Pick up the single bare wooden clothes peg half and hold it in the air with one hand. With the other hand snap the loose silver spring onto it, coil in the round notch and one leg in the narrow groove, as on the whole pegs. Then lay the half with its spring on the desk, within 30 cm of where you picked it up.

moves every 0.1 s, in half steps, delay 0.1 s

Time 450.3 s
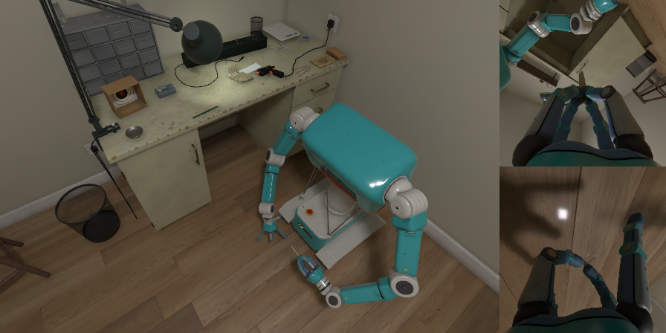C550 R536859419521586454485456411006t500491611i581500620m500510611r415500618e539773504 L562804371436489576487599504003t500508622i505500622m500491623r495500623e651762335

R494468500486534469500 L488514526t499476482i471498474m499536465r531498473
R494468500486534467500 L486514526500498500500i471498474m499536465r531498473
R491466499487532464500 L488514526500498500500i471498474m499536465r531498473
R491464503487528464500 L488514526i471498474m499536465r531498473
R491460503484526463500 L486516526500498500500i471498474m499536465r531498473
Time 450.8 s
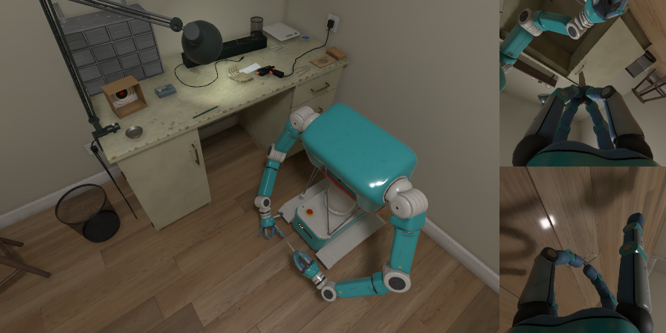C550 R534852419527573438448457426006t500491611i581500620m500510611r415500618e541773510 L559808377434488574486599504003t500508622i505500622m500491623r495500623e648766340

R491460503484524461500 L486516526501498502500i471498474m499536465r531498473
R490458502481522460500 L486516526501498502500i471498474m499536465r531498473
R492454503481518460500 L486514526500496500500i471498474m499536465r531498473
R491450503478516459500 L487514528i471498474m499536465r531498473
R492446501475512460500 L487516528500498500500i471498474m499536465r531498473
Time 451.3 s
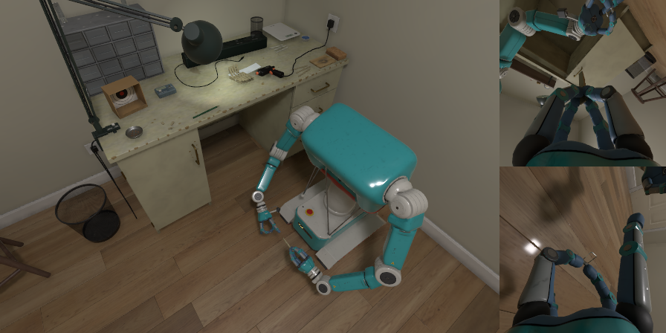C550 R531839419536547419419473448006t500491611i581500620m500510611r415500618e545773514 L555813385432487573485599504003t500508622i505500622m500491623r495500623e643770347

R494442500471510462500 L485516529501498502500i471498474m499536465r531498473
R496442500470506466500 L485516529503498501500i471498474m498536465r531498473
R499446496470502471500 L484516527i471498474m498536465r531498473
R500452494473502478500 L483510528500498500500i471498474m498536465r531498473
R502460495478500487500 L479500531i471498474m498536465r531498473
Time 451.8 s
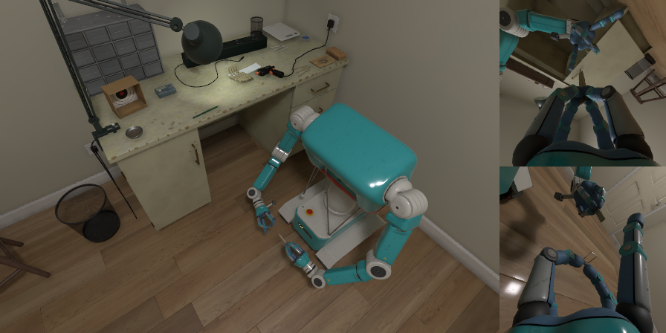C550 R530824419540511409409489459006t500491611i581500620m500510611r415500618e548775511 L550818393432486571485599505003t500508622i505500622m500491623r495500623e636773355

R504474499485500493500 L477494530i471498474m498536465r531498473
L479494525i471498474m498536465r531498473
L485496518i471498474m498536465r531498473
L492496512i471498474m498536465r531498473
L496496506i471498474m498536465r531498473
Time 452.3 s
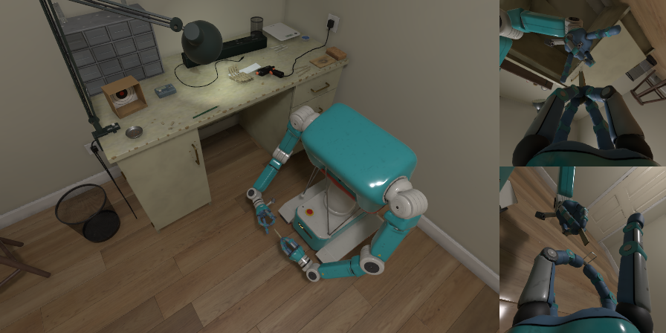C550 R530819419540501408409489460006t500491611i581500620m500510611r415500618e549775510 L545818400431486571484599505003t500508622i505500622m500491623r495500623e632773358

Lt499476481i471498474m498536465r531498473
Lt499476481i471498474m498536465r531498473
Li471498474m498536465r531498473
Li471498474m498536465r531498473
Lt499476482i471498474m498536465r531498473
Lt499476482i471498474m498536465r531498473
R502496495 Lt499476482i471498475m498536465r531498474
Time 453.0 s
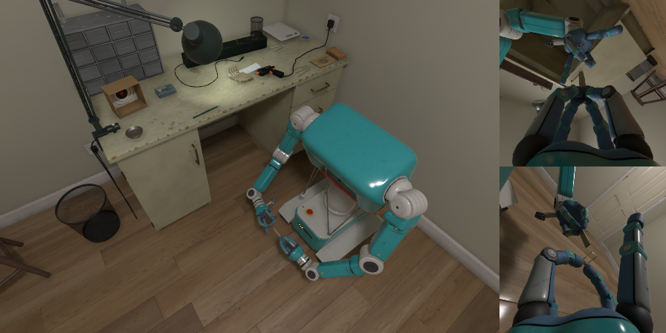C550 R530819418540501408409489460006t500491611i581500620m500510611r415500618e549775510 L545818400431486571485599505003t500508622i505500622m500491623r495500623e632773358

R505496490500498500500 Li471498474m498536465r531498473
R507494489501496502500 Li471498474m498536465r531498473
R508494488501496502500 Lt499476482i471498475m498536465r531498474
R507496489 Lt499476482i471498475m498536465r531498474
R507496491500498500500 Lt499476482i471498475m498536465r531498474
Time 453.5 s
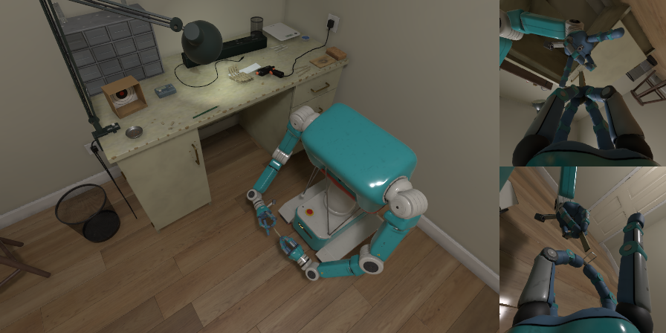C550 R532819415542501409410489458006t500491611i581500620m500510611r415500618e548775508 L545818400431486571485599505003t500508622i505500622m500491623r495500623e632773358

R508498493 Lt499476482i471498474m498536465r531498473
R505498492 Lt499476482i471498474m498536465r531498473
R504498494 Lt499476482i471498475m498536465r531498474
Lt499476482i471498475m498536465r531498474
Lt499476482i471498475m498536465r531498474
